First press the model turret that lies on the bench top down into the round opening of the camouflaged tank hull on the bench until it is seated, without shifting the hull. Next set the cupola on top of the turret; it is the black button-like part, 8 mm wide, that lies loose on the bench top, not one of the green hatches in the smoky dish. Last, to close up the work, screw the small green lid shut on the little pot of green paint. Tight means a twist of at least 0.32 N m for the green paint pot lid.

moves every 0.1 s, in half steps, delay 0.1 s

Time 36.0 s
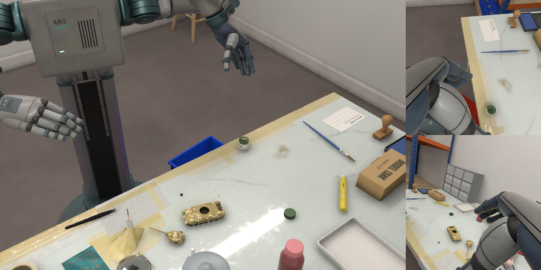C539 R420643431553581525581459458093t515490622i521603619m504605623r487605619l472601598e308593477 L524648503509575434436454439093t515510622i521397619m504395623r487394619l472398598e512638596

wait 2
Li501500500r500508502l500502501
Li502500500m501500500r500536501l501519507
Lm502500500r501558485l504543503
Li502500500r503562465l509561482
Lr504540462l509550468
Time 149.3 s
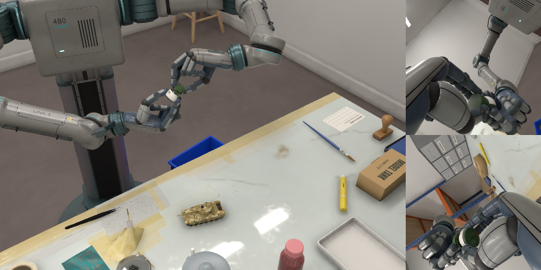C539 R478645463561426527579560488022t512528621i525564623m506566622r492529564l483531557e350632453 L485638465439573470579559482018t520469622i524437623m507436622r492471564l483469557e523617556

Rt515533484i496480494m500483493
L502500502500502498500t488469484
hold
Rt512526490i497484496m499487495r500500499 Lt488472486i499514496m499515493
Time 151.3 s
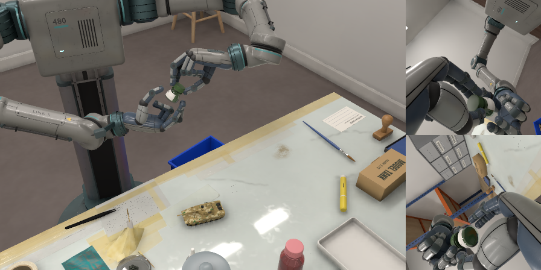C539 R478645463561426527579561489050t515515622i524580623m507580623r491531578l482532570e350632453 L485638466439574471579558481020t514471622i524439622m507433623r492471564l483469557e523617555

R493510495 L504496501
R482520492 L511492506t503486496i499502500
R465524489494500501500 L523496511503496495500
R447522491484500501500 L536504517508488492500
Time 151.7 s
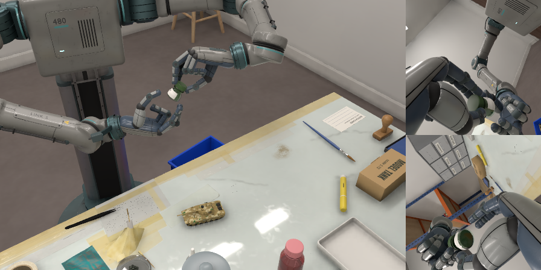C539 R475648462561426528579561489050t515515622i524580623m507580623r491531578l482532570e349633453 L487637466440574471580558482020t515471622i524438622m506433623r492471564l483469557e523617556

R419512493467498501500 L550524524515480486500
R396500494453496502500 L560544530520474481500
R386494494448496505500e411436524 L562554531522472479500
R386492494447496503500e409440532 L564558531522470479500
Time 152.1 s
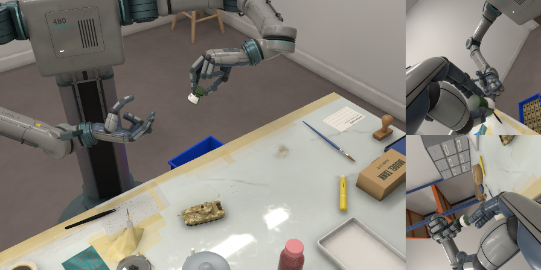C539 R456651461563437546577558474050t515515622i524580623m507580623r491531578l482532570e335627455 L499644472453584472587549502020t516471622i524438623m506433623r492471564l483469557e523619563

R401492497455496502500e422452536 L566558529522470479500
R428494499466498501500e445466528 L563558527522470477500
R461496498480498500500e471482517 L559568526524470476500
L550576522524470478500
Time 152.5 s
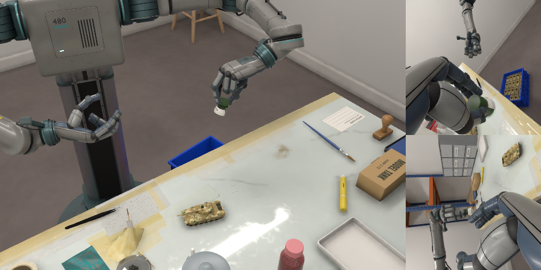C539 R437650461563455563576549458050t515515622i524580623m507580623r491531578l482532570e318616462 L514658479474594479590532530020t516471622i524438623m506433623r492471564l483469557e522622572

L543588517524470478500
L537590512522470479500t499487495m500511496
L529586512520474479500
R498500500 L525578511517478482500
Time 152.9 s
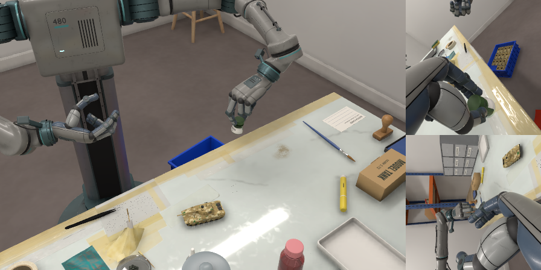C539 R436650461563456564577549459050t515515622i524580623m507580623r491531578l482532570e317615462 L524678483493599493584510554020t516471622i524438623m507433623r492471564l483469557e521625577

L518562506510484488500
L509544502505492493500
L502524500
L500514500
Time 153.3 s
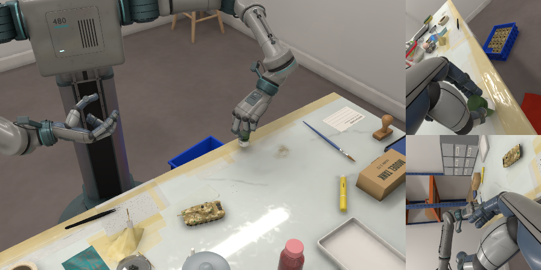C539 R436650461563456564577549459050t515515622i524580623m507580623r491531578l482532570e317615462 L528690485501600500579499562020t515471622i524438623m507433623r492471564l483469557e521626577

hold
hold
L500500500
hold
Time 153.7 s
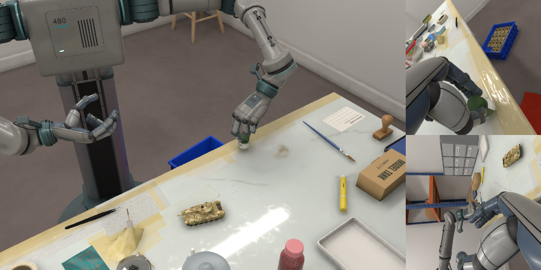C539 R436650461563456564577549459050t515515622i524580623m507580623r491531578l482532570e317615462 L528691485501600500579499562020t515471622i524438623m507433623r492471564l483469557e522626576

hold
L500500500
L500504500
L500506500
L500506500
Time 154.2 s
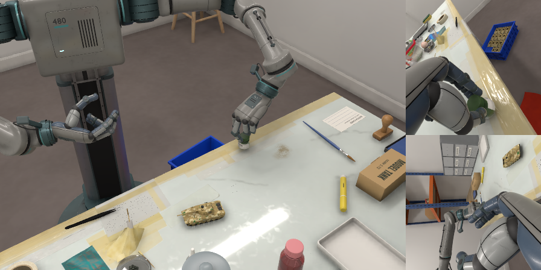C539 R436650461563456564577549459050t515515622i524580623m507580623r491531578l482532570e317615462 L528692485501600499579499562020t515471622i524438623m507433623r492471564l483469557e522626576

L500504500
L500504500
L500506500
L500506500
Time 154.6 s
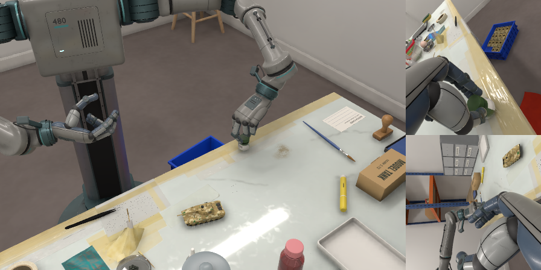C539 R436650461563456564577549459050t515515622i524580623m507580623r491531578l482532570e317615462 L528693485501600499579500562020t515471622i524438623m507433623r492471564l483469557e522626576

L500506500
L500500500
hold
hold
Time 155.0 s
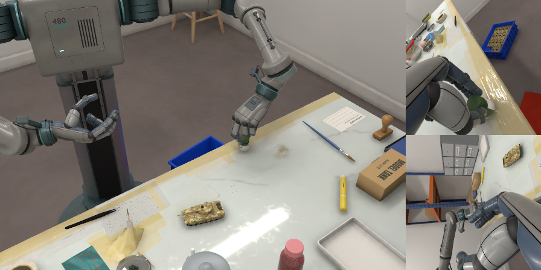C539 R436650461563456564577549459050t515515622i524580623m507580623r491531578l482532570e317615462 L528693485501600499579500562020t515471621i524438623m507433623r492471564l483469557e522626576

hold
hold
hold
Lt500492498i500501500m499506498
Lt500499500i500501500m500501500r500500499l500499500
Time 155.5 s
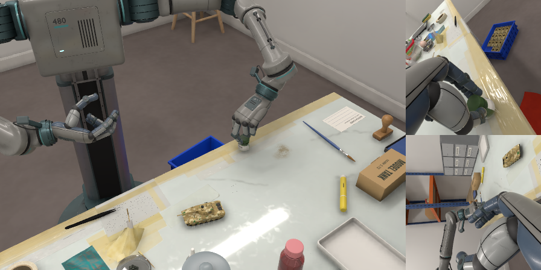C539 R436650461563456564577549459050t515515622i524580623m507580623r491531578l482532570e317615462 L528693485501600499579500562020t515471621i524438623m507433623r492471564l483469557e522626576

Lt500502500i500498500m500498500r500500499l501500500
Lt500504500i500493501m501496500r500500501l500500501
Lt500509500i501487500m500491500r500500503l500500503
Lt500512500i500486500m500489500l500500505
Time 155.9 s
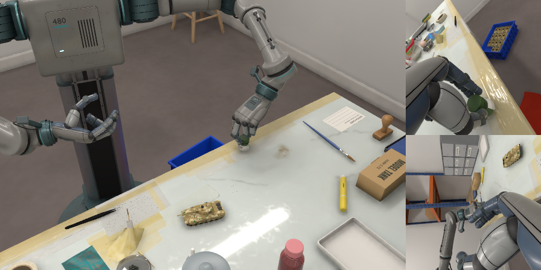C539 R436650461563456564577549459050t515515622i524580623m507580623r491531578l482532570e317615462 L528693485501600499579499562027t515474622i524434623m507430623r493471565l483469557e522626576

Lt500508500m499493499r499499508l500499509
Lm499497500r499499506l500500506
Li499499500
Lr500499503l500500505
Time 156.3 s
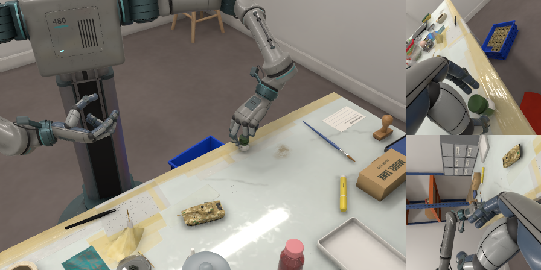C539 R436650461563456564577549459050t515515622i524580623m507580623r491531578l482532570e317615462 L528694485501600499579499562046t515483622i524422623m506422623r492470573l482469565e522626576

Lr500499503
Lr500499503
Lr499499503l500499502
hold
L500494500l500499502
L500480500l500499502
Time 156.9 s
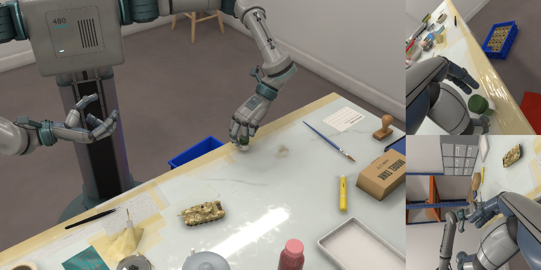C539 R436650461563456564577549459050t515515622i524580623m507580623r491531578l482532570e317615462 L528694485501600499579499562046t515484622i524422623m506422623r491469578l482469569e522626576

L497464503500498500500
L492452508500494500500
L478440521500484500500
L458430544500468500500
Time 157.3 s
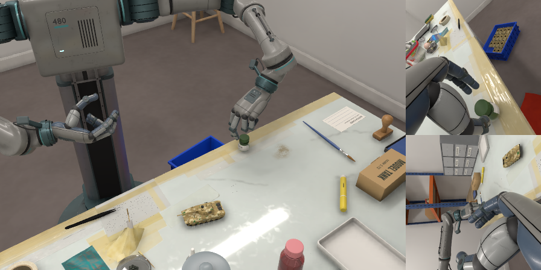C539 R436650461563456564577549459050t515515622i524580623m507580623r491531578l482532570e317615462 L527686486501600499577500564046t515484622i524422623m506422623r491469579l481468570e521626579

L441424560500456500500
L434422566500452502500
L439430560500454502500
L451444548502462502500
